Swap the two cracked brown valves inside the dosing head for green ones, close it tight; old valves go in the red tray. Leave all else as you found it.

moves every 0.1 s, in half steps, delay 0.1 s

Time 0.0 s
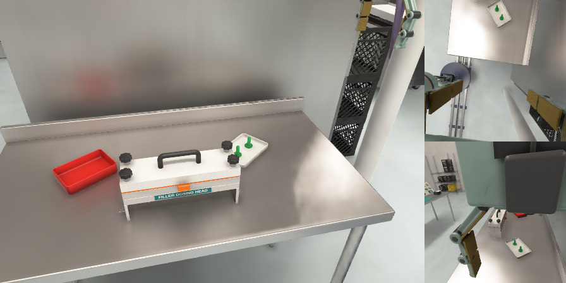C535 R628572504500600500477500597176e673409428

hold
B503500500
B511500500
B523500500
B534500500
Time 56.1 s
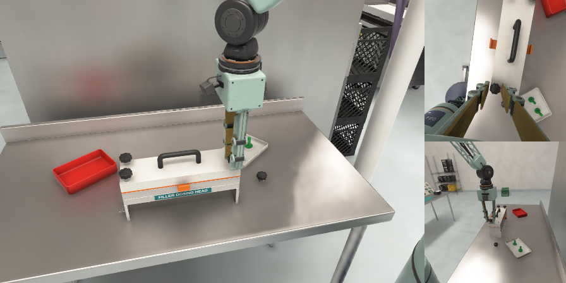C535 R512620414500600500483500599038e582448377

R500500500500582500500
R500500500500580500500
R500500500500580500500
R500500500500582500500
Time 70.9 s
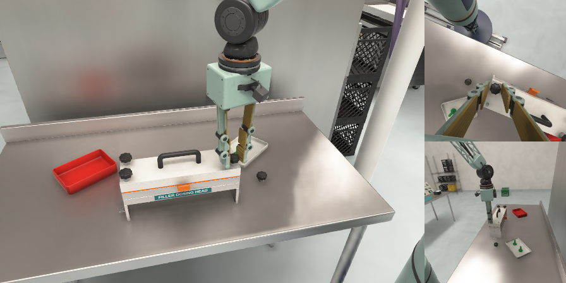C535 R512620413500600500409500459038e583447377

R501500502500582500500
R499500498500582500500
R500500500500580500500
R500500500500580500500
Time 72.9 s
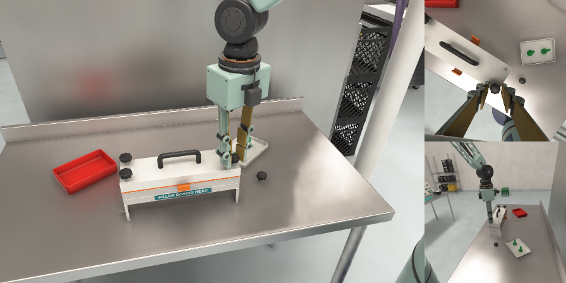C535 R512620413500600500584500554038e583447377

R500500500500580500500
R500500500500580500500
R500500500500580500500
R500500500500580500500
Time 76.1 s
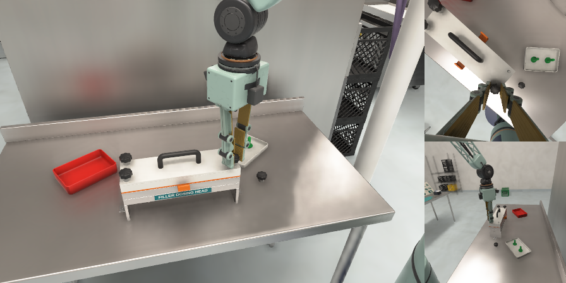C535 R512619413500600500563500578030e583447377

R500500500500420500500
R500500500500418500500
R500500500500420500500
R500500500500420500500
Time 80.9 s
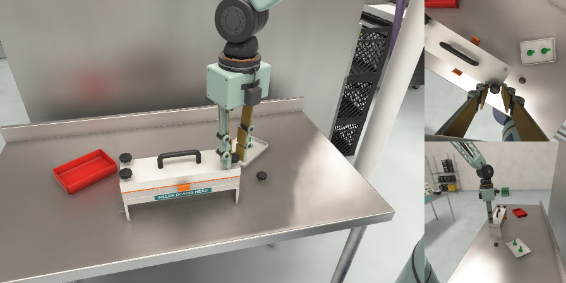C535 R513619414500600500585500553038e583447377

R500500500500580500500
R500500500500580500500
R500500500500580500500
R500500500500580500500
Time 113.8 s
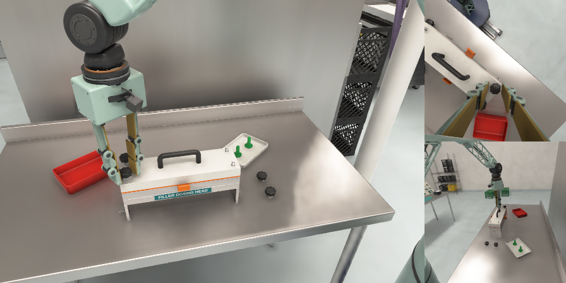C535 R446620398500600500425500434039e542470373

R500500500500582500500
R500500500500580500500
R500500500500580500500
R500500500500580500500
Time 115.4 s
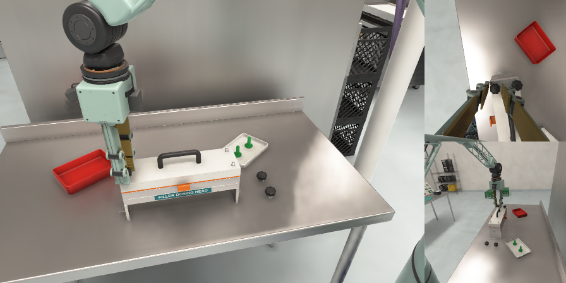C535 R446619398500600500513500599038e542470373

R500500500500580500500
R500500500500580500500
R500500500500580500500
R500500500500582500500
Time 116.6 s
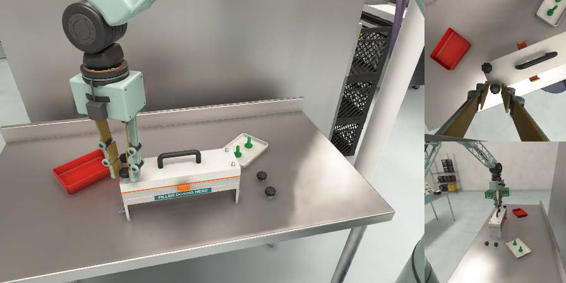C535 R446619398500600500594500465038e542470373

R500500500500580500500
R500500500500580500500
R500500500500570500462
R500500500500514500500
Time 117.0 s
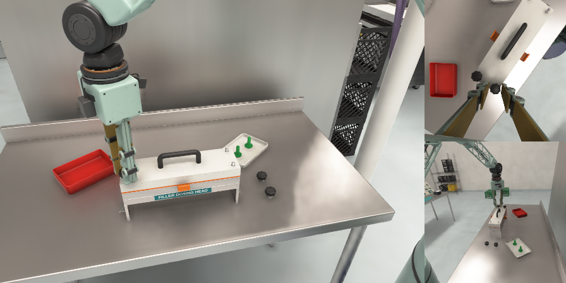C535 R446620398500600500557500418038e541470373

R500500500500452500500
R500500500500422500500
R500500500500418500500
R500500500500418500500
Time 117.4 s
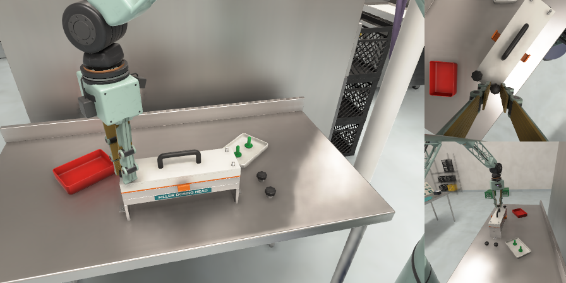C535 R446620398500600500571500429030e542470373

R500500500500418500500
R500500500500420500500
R500500500500420500500
R500500500500420500500
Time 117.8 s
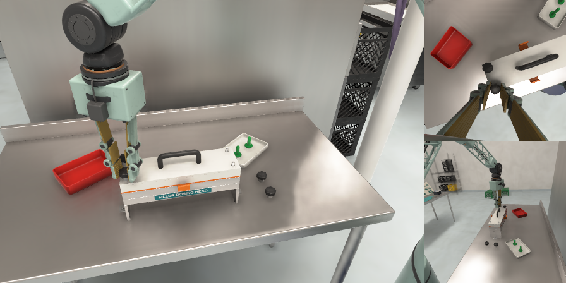C535 R446619398500600500598500482030e542470373

R500500500500420500500
R500500500500418500500
R500500500500418500500
R500500500500420500500
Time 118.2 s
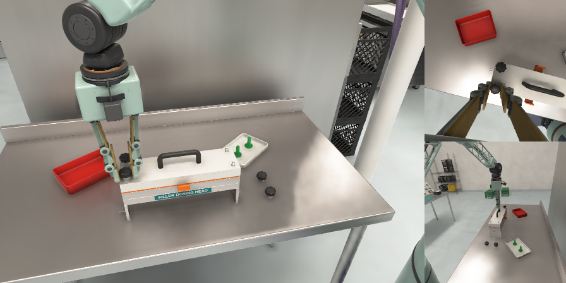C535 R446619398500600500591500541030e542470373

R500500500500420500500
R500500500500420500500
R500500500500420500500
R500500500500418500500
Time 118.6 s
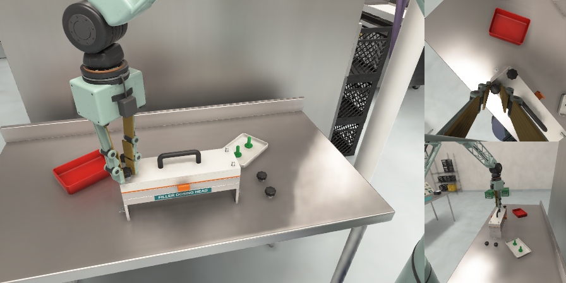C535 R446619398500600500552500585030e542470373

R500500500500420500500
R500500500500420500500
R500500500500418500500
R500500500500420500500
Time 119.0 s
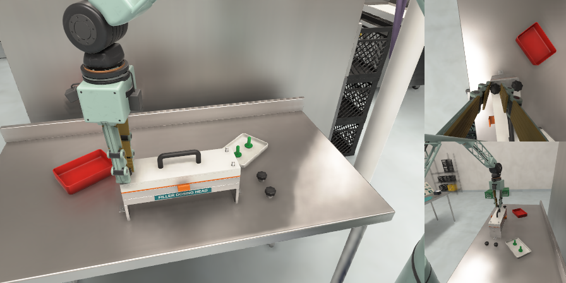C535 R446619398500600500494500600030e542470373

R500500500500420500500
R500500500500420500500
R500500500500420500500
R500500500500420500500
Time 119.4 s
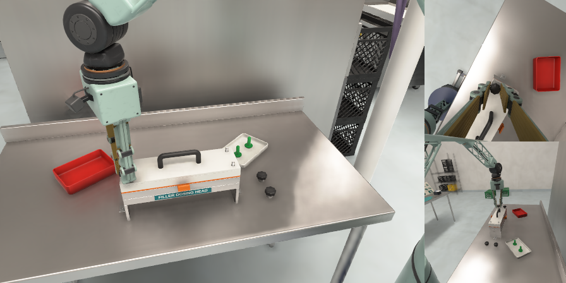C535 R446619398500600500439500579030e542470373

R500500500500418500500
R500500500500420500500
R500500500500420500500
R500500500500418500500
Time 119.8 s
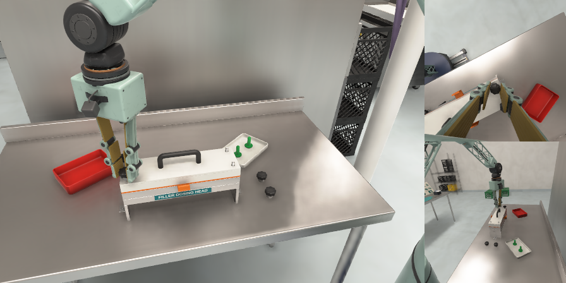C535 R446619398500600500405500531030e542470373

R500500500500420500500
R500500500500420500500
R500500500500420500500
R500500500500420500500
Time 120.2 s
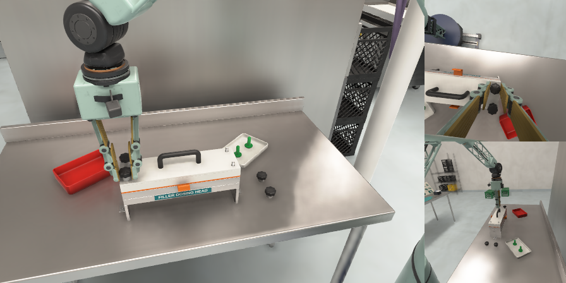C535 R446619398500600500404500471030e542470373

R500500500500420500500
R500500500500418500500
R500500500500424500500
R500500500500454500500
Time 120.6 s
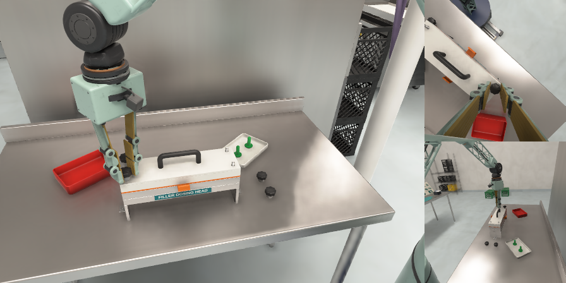C535 R446619398500600500437500422030e542470373

R500500500500482500500
hold
hold
R500500500500534500510
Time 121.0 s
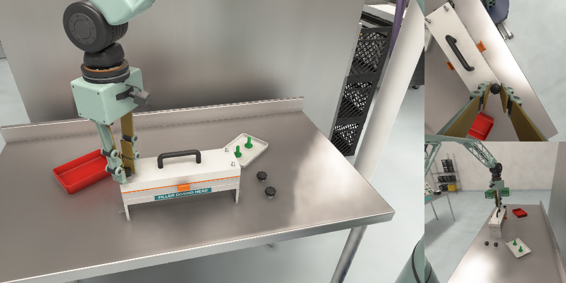C535 R446619398500600500456500410030e542470373

R500500500500568500508
R500500500500580500500
R500500500500580500500
R500500500500580500500
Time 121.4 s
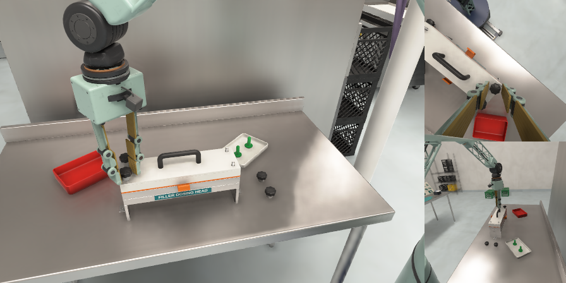C535 R446619398500600500425500434038e542470373

R500500500500580500500
R500500500500580500500
R500500500500580500500
R500500500500580500500
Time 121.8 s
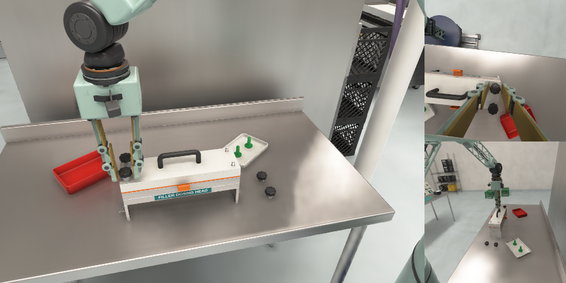C535 R446619398500600500401500488038e542470373

R500500500499580498500
R500500500499580498500
R500502500500580500500
R500500500500580500500
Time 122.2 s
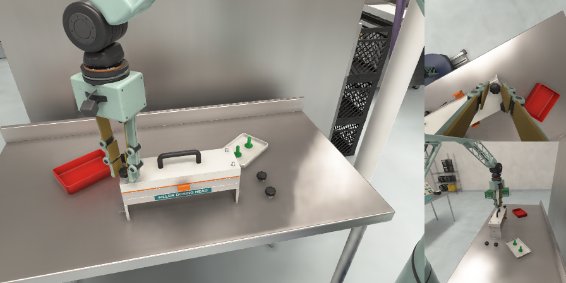C535 R446619398500600500411500546038e542470373

R500498500500580500500
R500500500500580500500
R499500498500580500500
R500500500500580500500
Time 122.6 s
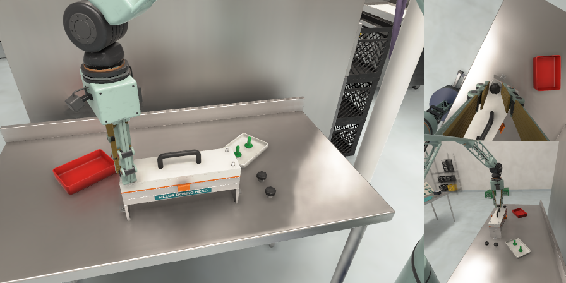C535 R446619398500600500453500588038e542470373

R500500500500580500500
R500500500500580500500
R500500500500580500500
R500500500500580500500
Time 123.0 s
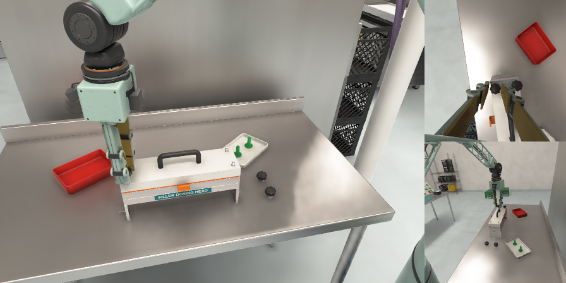C535 R446619398500600500511500599038e542470373

R500500500500580500500
R500500500499580498500
R500500500499578498500
R500500500500580500500
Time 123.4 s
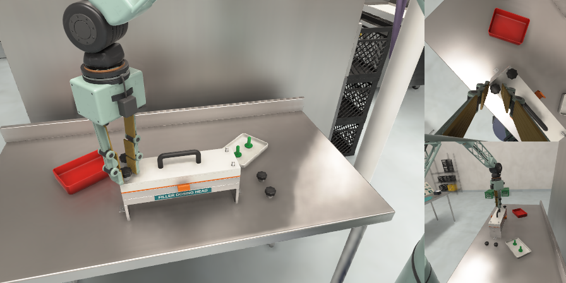C535 R446619398500600500565500576038e542470373

R500500500500580500500
R500500500500580500500
R500500500500580500500
R500500500500580500500
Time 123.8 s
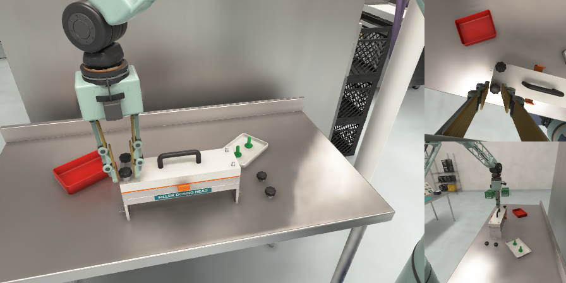C535 R446619398500600500597500526038e542470373

R500500500500578500500
R500500500500578500500
R500500500500580500500
R500500500500580500500
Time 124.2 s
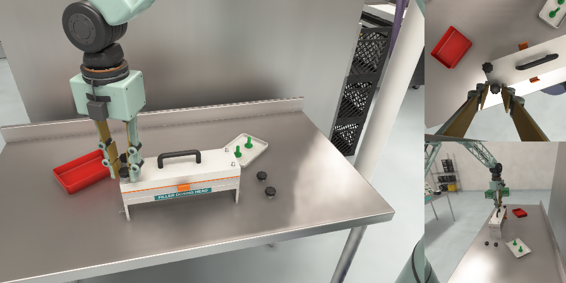C535 R446619398500600500595500468038e542470373

R500500500500580500500
R500500500500580500500
R500500500500570500462
R500500500500514500500
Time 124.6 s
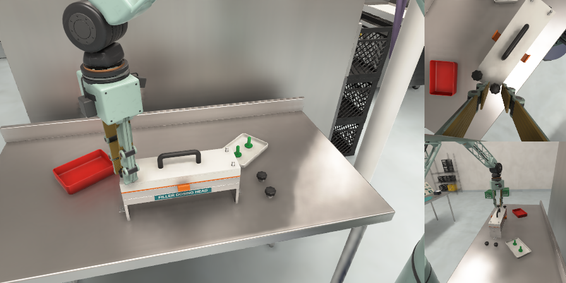C535 R446619398500600500560500420038e542470373

R500500500500454500500
R500500500500422500500
R500500500500418500500
R500500500500420500500
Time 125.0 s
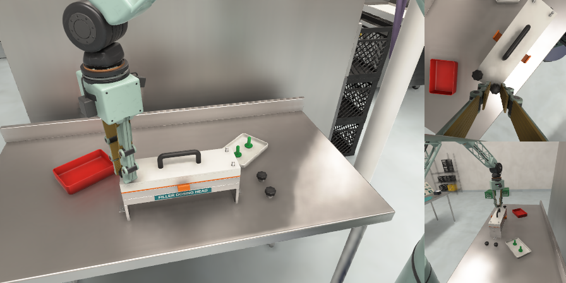C535 R446619398500600500573500432030e542470373

R500500500500420500500
R500500500500420500500
R500500500500420500500
R500500500500420500500
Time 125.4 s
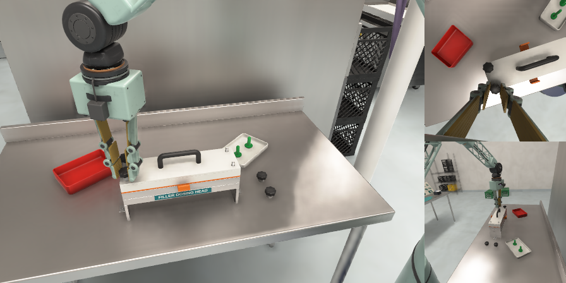C535 R446619398500600500599500485030e542470373

R500500500500420500500
R500500500500420500500
R500500500500420500500
R500500500500420500500
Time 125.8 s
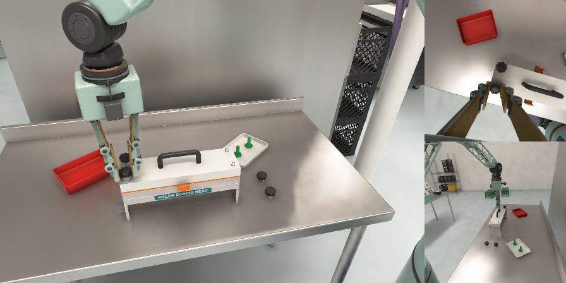C535 R446619398500600500590500543030e542470373

R500500500500420500500
R500500500500420500500
R500500500500418500500
R500500500500420500500
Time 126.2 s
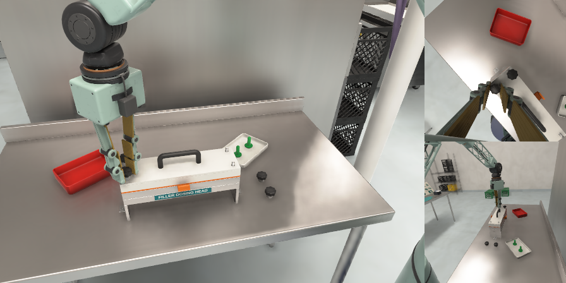C535 R446619398500600500550500586030e542470373

R500500500500420500500
R500500500500420500500
R500500500498420501500
R500500500500420500500
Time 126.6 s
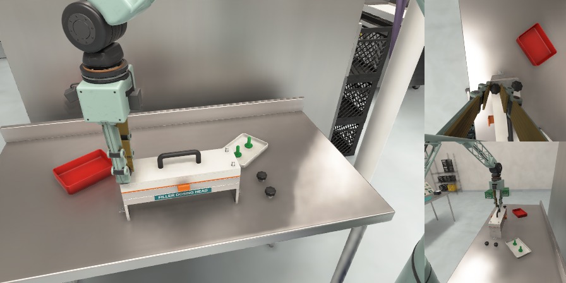C535 R446619398500600500493500600030e542470373

R500500500500420500500
R500500500498420501500
R500500500500420500500
R500500500500420500500
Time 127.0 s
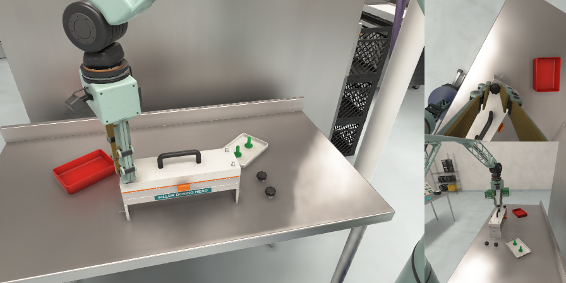C535 R446619398500600500438500578030e542470373

R500500500500420500500
R500500500500420500500
R500500500500420500500
R500500500500420500500
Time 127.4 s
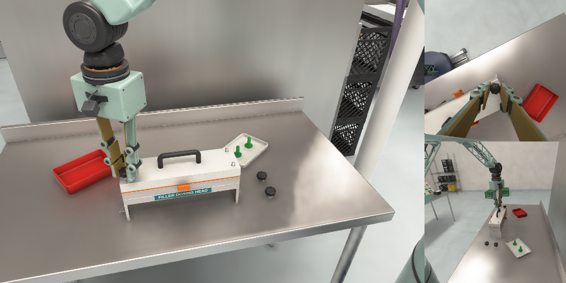C535 R446619398500600500404500529030e542470373

R500500500500420500500
R500500500500420500500
R500500500500420500500
R500500500500420500500
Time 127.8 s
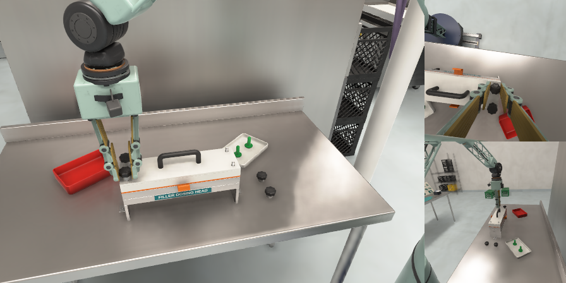C535 R446619398500600500404500470030e542470373

R500500500500420500500
R500500500500420500500
R500500500500426500500
R500496500500454500500
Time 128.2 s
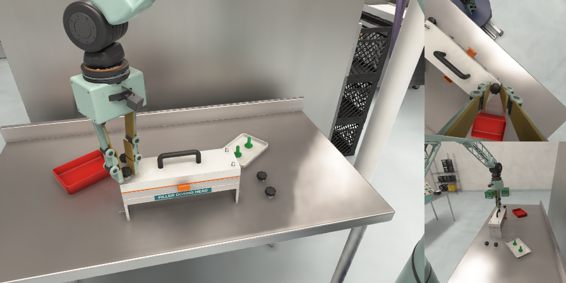C535 R446619398500600500438500422030e542470373

R500492500
R500492500500498500500
hold
hold
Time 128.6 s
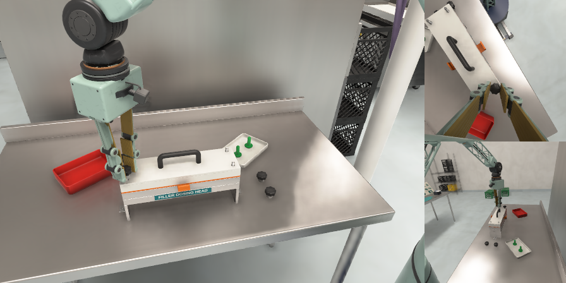C535 R446618398500600500455500411030e543470373

R499482498500504500500
R495464497500514500500
R483462493500536500500
R466480488499558498500
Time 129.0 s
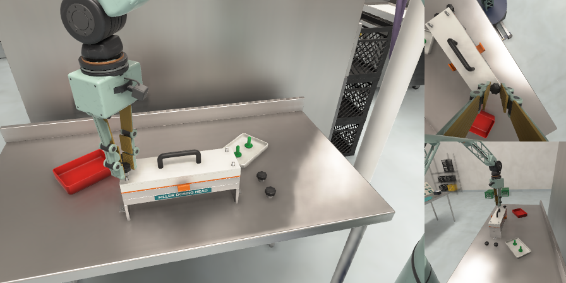C535 R446614398500600500451500413030e544468372

R449510479499570498500
R436536473500572500500
R429562471501574502500
R432576472501578502500
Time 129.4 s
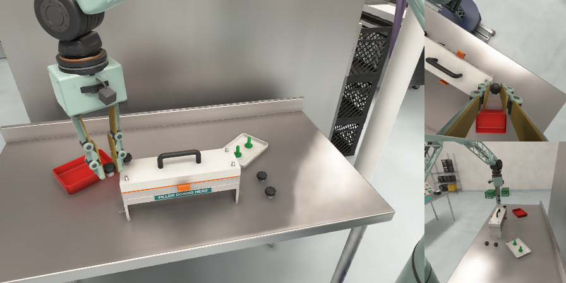C535 R436615394501600500417501445030e537474371

R441588475501578504500
R451596478501578504500
R463598485501578504500
R473598490499576504500
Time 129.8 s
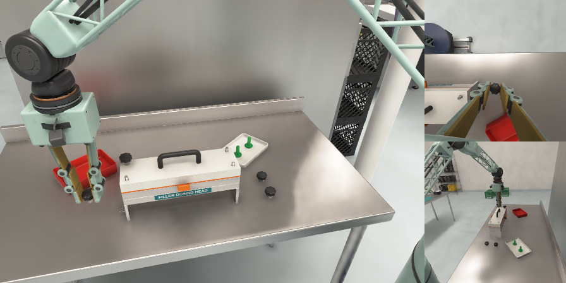C535 R423632388502600500400502500030e522488369

R485580494499560504500
R493560498501540504500
R500540500501520504500
R502528499
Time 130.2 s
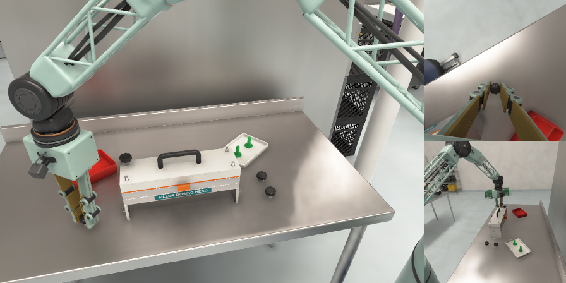C535 R419649387501600500410501543030e514498370

R502516499
hold
hold
R500504500499500498515
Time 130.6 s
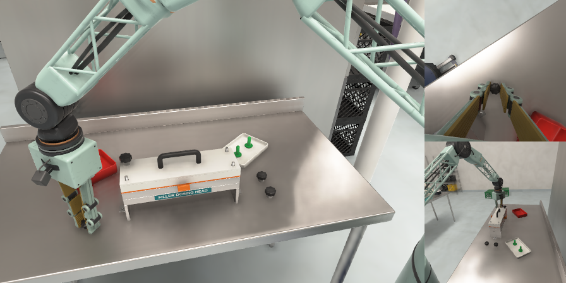C535 R420653387500600500411500545030e513498370

hold
hold
hold
R500490500
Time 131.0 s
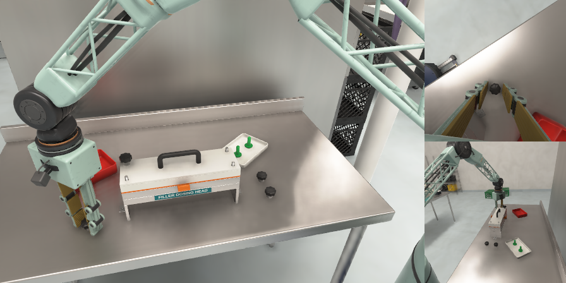C535 R420653387501600500411500546045e513499370

R500470500500502500500
R500448500500514500500
R501434504500536500500
R507430508500556500500
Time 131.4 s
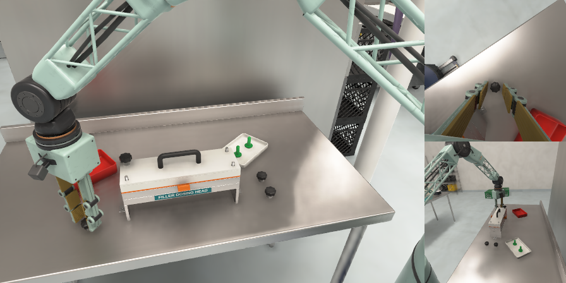C535 R420648387500600500413500549045e515496370

R513432513500570500500
R516434518500576500500
R521436525499578498500
R525438530499578498500
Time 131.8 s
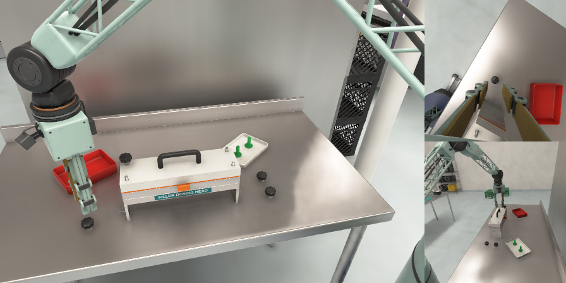C535 R422633389499600500446499584045e522488370

R525442532499578498500
R527444531499576498500
R530446534499576498500
R532448538499578498500
